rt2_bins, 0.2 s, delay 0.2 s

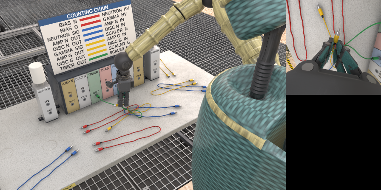R 701 -24 100, 4 7 -100, 87 -49 0, 12. Camera -209 644 961, 61 -53 -59, -67 -74 -3

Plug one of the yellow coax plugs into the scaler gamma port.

0 144 105 131 127 129 58 240
